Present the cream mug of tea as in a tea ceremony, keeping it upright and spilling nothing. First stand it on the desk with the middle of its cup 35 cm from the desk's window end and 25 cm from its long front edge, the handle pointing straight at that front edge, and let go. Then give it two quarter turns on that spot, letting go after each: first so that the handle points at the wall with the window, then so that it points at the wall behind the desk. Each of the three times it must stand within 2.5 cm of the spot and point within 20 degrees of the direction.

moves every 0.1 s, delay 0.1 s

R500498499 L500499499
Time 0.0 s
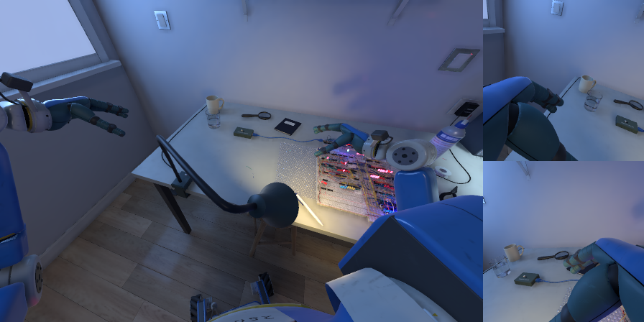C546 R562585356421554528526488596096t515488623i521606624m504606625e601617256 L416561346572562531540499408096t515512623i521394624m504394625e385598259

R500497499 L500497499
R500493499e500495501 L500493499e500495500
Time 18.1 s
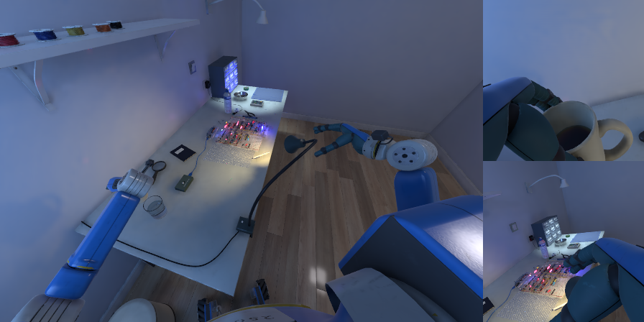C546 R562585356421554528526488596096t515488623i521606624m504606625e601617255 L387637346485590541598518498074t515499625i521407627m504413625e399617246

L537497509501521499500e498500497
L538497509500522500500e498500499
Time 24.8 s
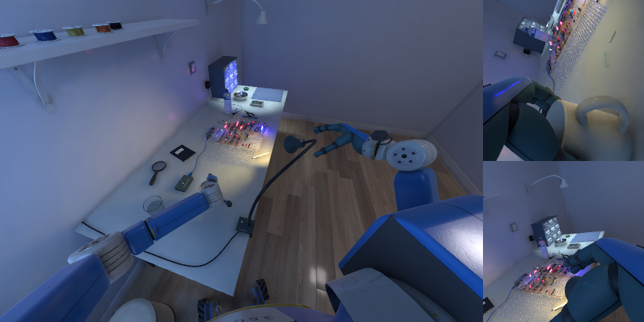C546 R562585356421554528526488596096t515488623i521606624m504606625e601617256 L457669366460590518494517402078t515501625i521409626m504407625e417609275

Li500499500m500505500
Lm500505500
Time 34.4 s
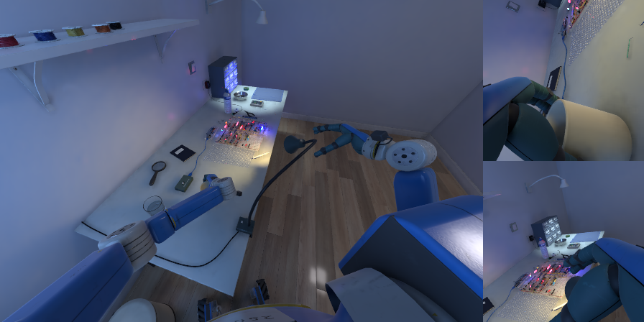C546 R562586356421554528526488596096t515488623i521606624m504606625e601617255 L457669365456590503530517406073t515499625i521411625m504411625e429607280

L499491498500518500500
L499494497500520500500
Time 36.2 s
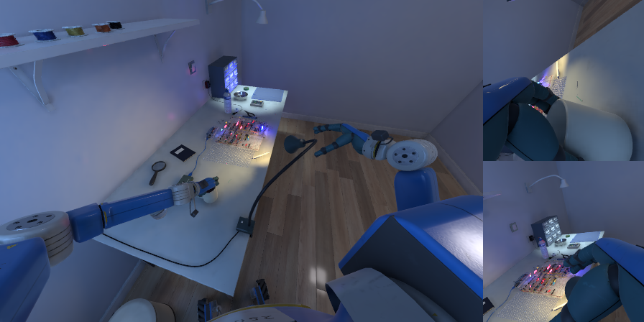C546 R562585356421554528526488596096t515488623i521606624m504606625e601617255 L458667365487590543421517441073t516499625i521411625m504411625e394586278

L498500499500520500500
L498503499500517500500t499472498m501508499
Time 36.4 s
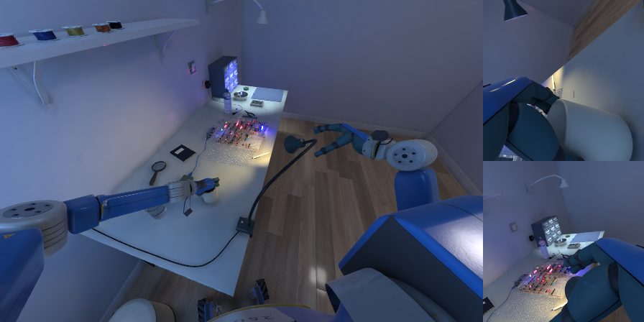C546 R562585356421554528526488596096t515488623i521606624m504606625e601617255 L458667365494590544413518453073t516499625i521411625m504411625e394581281

L498503498500512500500
L499503497499506500500
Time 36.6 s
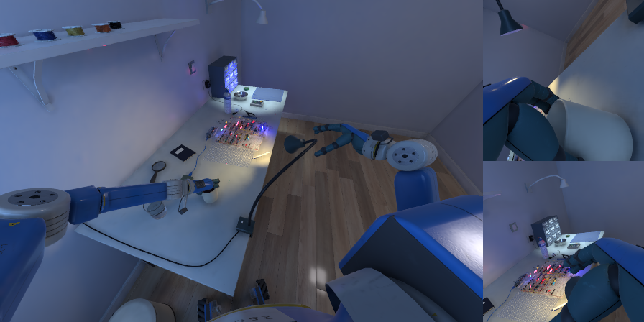C546 R562585356421554528526488596096t515488623i521606624m504606625e601617255 L458668365500589545408518464073t516499625i521411625m504411625e396576285

L500500498
hold
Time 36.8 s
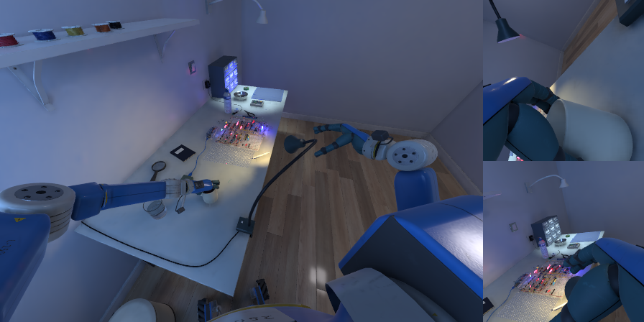C546 R562585356421554528526488596096t515488623i521606624m504606625e601617255 L457669365502590544407518469073t515499625i521411625m504411625e398575286

hold
hold
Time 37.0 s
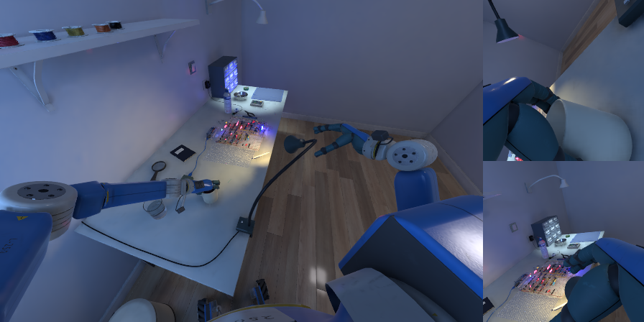C546 R562585356421554528526488596096t515488623i521606624m504606625e601617255 L457669365502590544407517469073t514499625i521411625m504411625e398575287

Lt501479500i499513500m500507500
Lt500493500i500505500m500502500
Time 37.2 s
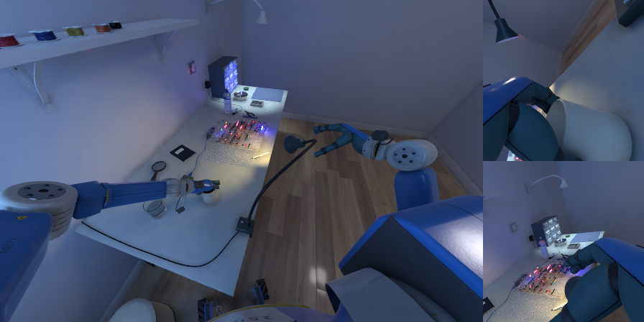C546 R562585356421554528526488596096t515488623i521606624m504606625e601617255 L457669365502590544407517469073t514499625i521410625m504411625e398575287

L499498498t500501500i500499500m500499500
L499496497t500503500i500497500m500497500
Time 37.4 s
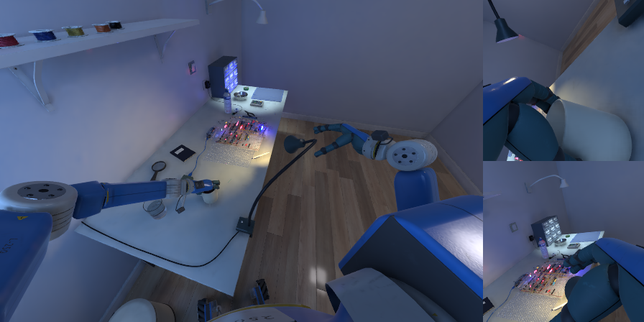C546 R562585356421554528526488596096t515488623i521606624m504606625e601617255 L457669365502590544407517469075t514499624i522410625m504410626e398575287

L499492495t500505500i500496500m500495500
L499485492t501512499i500489500m500486500
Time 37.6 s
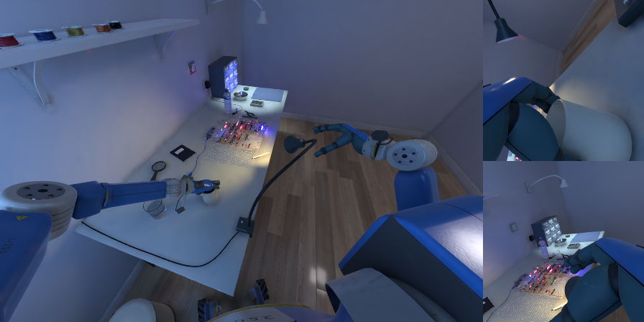C546 R562585356421554528526488596096t515488623i521606624m504606625e601617255 L457669365502590544407517469078t514501624i522408625m504408626e398575287

L499473487t501508499i499492500
L499462482i499494499m500493499
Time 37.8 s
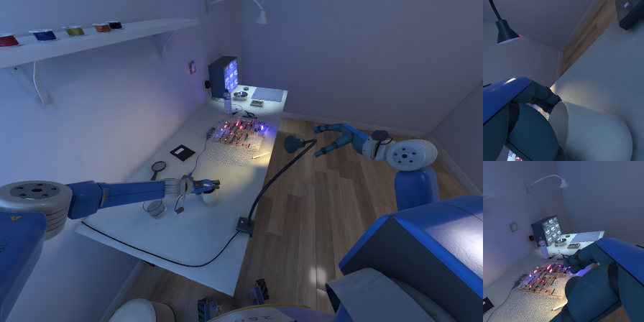C546 R562585356421554528526488596096t515488623i521606624m504606625e601617255 L457667364502590544407517469089t514506624i522402626m504402626e396573286

L494451480
L489445482m500501500
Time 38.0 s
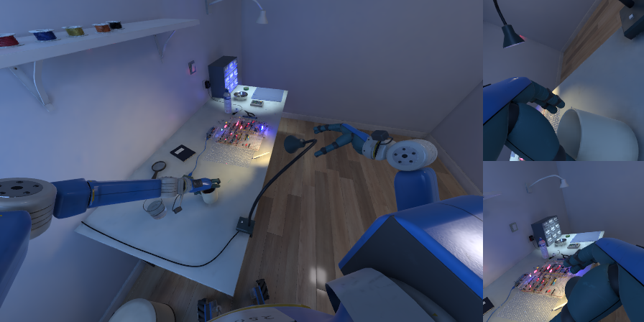C546 R562585356421554528526488596096t515488623i521606624m504606625e601617255 L457660361502590544407517469096t515510623i521398625m504395625e392568284

L483442488
L479443494
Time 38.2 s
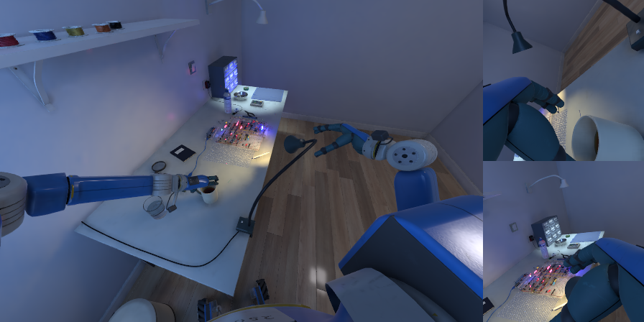C546 R562585356421554528526488596096t515488623i521606624m504606625e601617255 L455650357502590544407517469096t515510623i521397625m504396625e387559282

L477448498
L478454500
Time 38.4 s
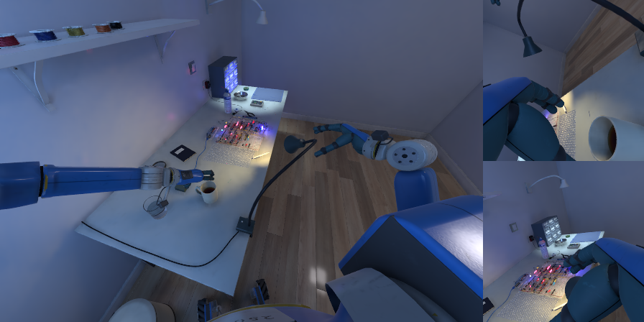C546 R562585356421554528526488596096t515488623i521606624m504606625e601617256 L452639356502590544407517469096t515510623i521397625m504396625e384548280

L484467500
L489477500
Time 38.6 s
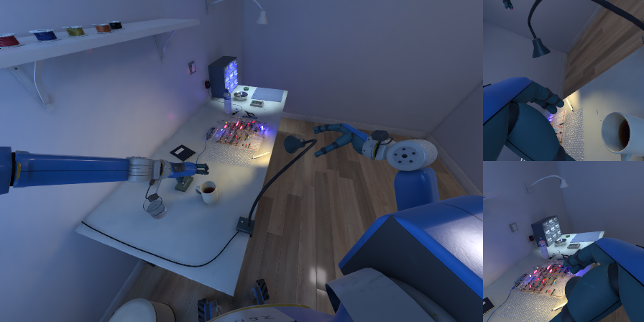C546 R562585356421554528526488596096t515488623i521606624m504606625e601617256 L446628356502590544407517469096t515510623i521397625m504396625e384535277

L495489499
hold
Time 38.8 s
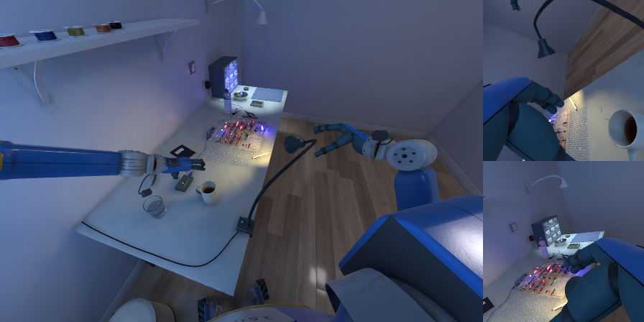C546 R562585356421554528526488596096t515488623i521606624m504606625e601617256 L445625356502590544407517469096t515510623i521397625m504396625e384533277

hold
hold
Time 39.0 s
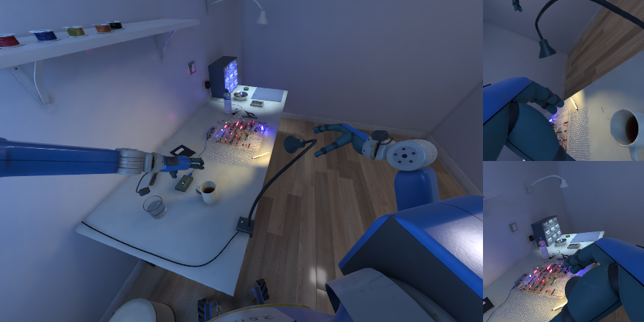C546 R562585356421554528526488596096t515488623i521606624m504606625e601617256 L445624356502590544407517469096t515510623i521397625m504396625e384532277

hold
hold
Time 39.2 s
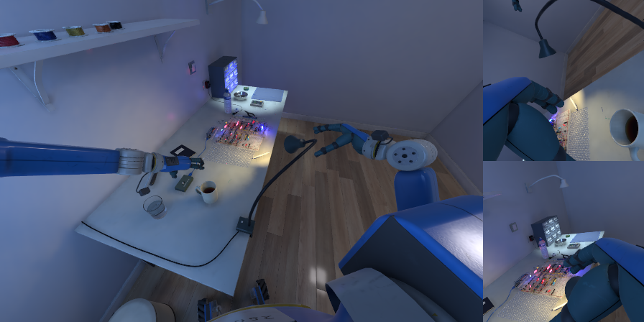C546 R562585356421554528526488596096t515488623i521606624m504606625e601617255 L445624356502590544407517469096t515510623i521397625m504396625e384532277

hold
hold
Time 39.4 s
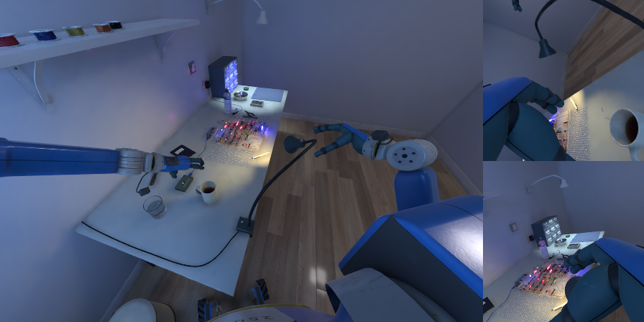C546 R562585356421554528526488596096t515488623i521606624m504606625e601617256 L445624356502590544407517469096t515510623i521397625m504396625e384532277

hold
hold
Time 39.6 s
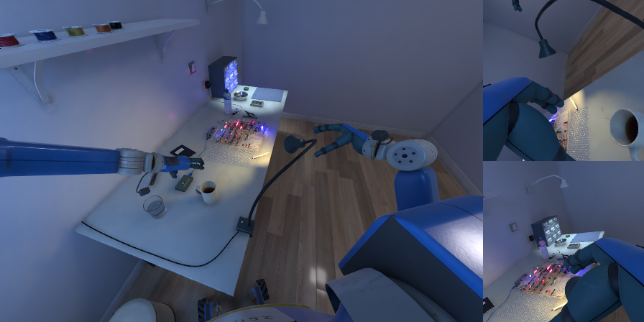C546 R562585356421554528526488596096t515488623i521606624m504606625e601617256 L445624356502590544407517469096t515510623i521397625m504396625e384532277

hold
hold
